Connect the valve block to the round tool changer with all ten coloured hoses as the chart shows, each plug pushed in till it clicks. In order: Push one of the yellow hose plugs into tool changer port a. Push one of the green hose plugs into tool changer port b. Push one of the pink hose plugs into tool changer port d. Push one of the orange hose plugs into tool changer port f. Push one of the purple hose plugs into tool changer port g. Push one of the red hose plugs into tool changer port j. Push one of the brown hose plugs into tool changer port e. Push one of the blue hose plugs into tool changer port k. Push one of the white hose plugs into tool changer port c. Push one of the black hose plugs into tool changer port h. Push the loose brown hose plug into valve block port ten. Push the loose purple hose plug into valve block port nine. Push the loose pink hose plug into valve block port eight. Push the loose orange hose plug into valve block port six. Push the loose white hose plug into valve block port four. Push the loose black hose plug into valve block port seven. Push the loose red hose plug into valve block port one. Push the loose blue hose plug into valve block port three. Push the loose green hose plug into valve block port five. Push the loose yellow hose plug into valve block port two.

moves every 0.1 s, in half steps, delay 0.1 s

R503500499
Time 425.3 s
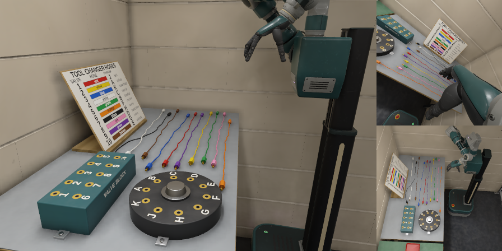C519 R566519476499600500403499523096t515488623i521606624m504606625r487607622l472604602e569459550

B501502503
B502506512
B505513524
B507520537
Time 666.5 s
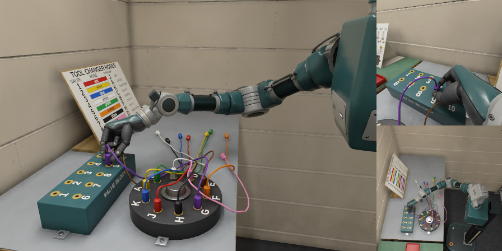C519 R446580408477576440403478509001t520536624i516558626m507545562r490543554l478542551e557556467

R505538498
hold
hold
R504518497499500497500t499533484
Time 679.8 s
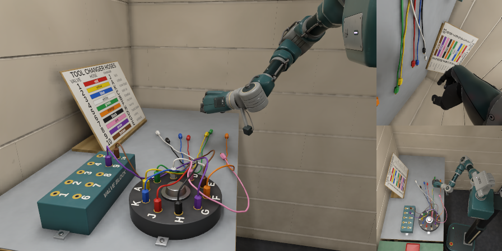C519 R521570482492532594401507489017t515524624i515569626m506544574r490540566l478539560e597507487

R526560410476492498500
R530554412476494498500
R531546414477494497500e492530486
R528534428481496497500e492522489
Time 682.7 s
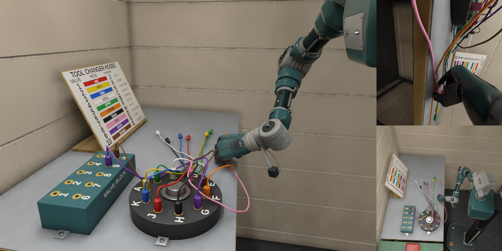C519 R530600453486556581402505480006t515532624i515565626m506543574r490540566l478539560e593524479

R507504499t500505500i501490499
Rt501506498i502488497
Rt502517494i504476492m500500497r500500498l501500498
Rt503528488i506466485r500500497
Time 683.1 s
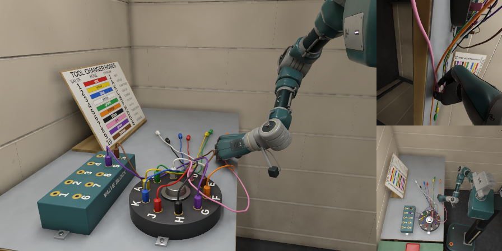C519 R530600453486556581402505480003t515534625i515562627m506543574r490540566l478539560e593524479

Rt504530487i507466484m500500497r500500497l501500497
Rm500500497r500500497
R505502498m500500497r500500497l501500497
R503486499m500500497r500500497e496490507
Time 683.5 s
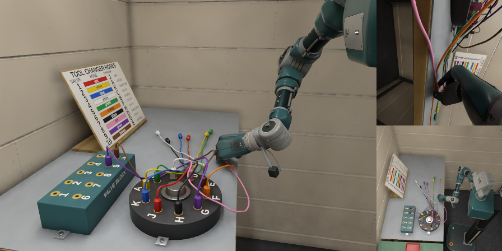C519 R530600453486556581402505480001t515536624i515560627m506544570r490540562l479539556e593524479

R501470498500502500500m500500497r500500497l500500498e499484511
R499462497t502526489i506471487m500500497r500500497l500500498e503482511
R500466496t500518494i504479492m500500497l500500498
R501480498t499514495i503482494m500500497r500501498l500501498
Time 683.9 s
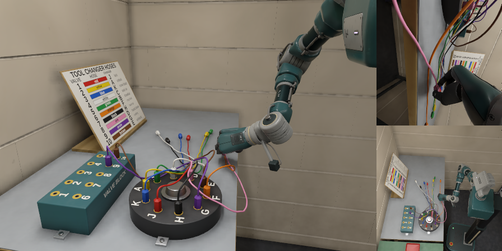C519 R530594453487557581402505481001t517535625i515559626m506544566r491540559l479539553e593521480

R501492498m500500497
Rt500515495m500501498
Ri503483494r499501499l500501499
hold
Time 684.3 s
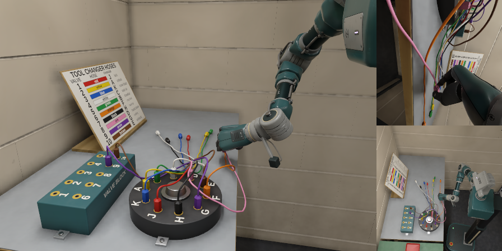C519 R530593453487557581402505481003t517534625i516559627m507545563r490541557l479541552e594520481

R499496497
R492476493t500516495r500502499l500501500
R482452488498500499500
R470428479490500497500
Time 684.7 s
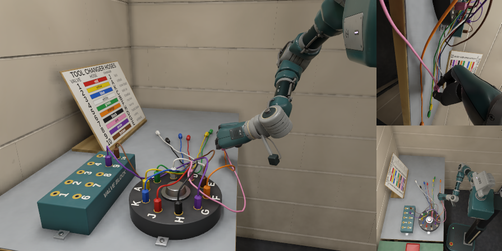C519 R529589452487557581402505481003t517534625i516559627m507545563r490542556l478542551e593520481

R460412474481502497500
R453406470475504496500e477462517
R450408466472504496500e469464515
R447412460472502496500e463470509
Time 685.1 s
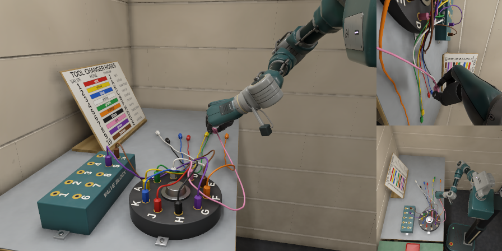C519 R518569445491571570402505482003t517534625i516559627m507545563r490543556l478542551e588512485

R444416456471502495500e457474504
R442418452471504495500
R440422451471504495500
R436430449470504497500
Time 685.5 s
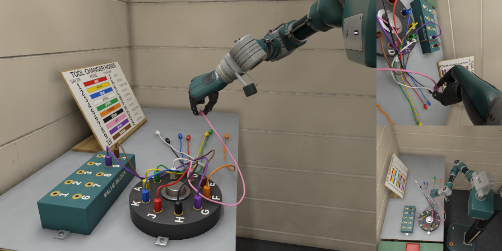C519 R505551435495585553402504483003t517534625i516559627m507545563r490543556l478542551e576508484

R436434447468504496500
R433440443468504496500
R430446441465504497500e437490473
R427456438465504497500e440494472
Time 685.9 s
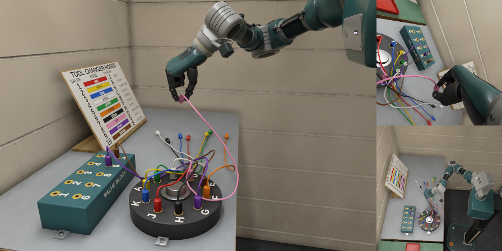C519 R492540424498594533401503485003t517534625i516559627m507545563r490543556l478542551e566506480

R424464438465504497500t501518494i503482494e443500467
R424476438463504496500t501517495i502484495
R427486442462506498500t501518494i502482494
R429500446462506498500t501521493i503479492
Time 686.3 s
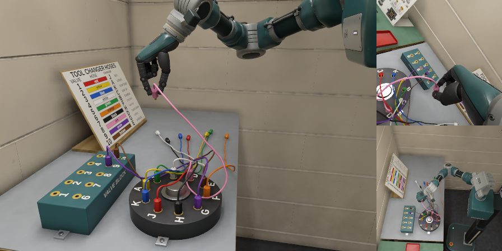C519 R474533408502600503401503487003t517534625i515559627m507545563r490543556l478542551e550507471

R432514449462504498500t502523491i505476490
R435528456463504501500t502525490i505473489
R437542461463506501500t502528488i506471487
R442558468463506501500t501531486i506469485
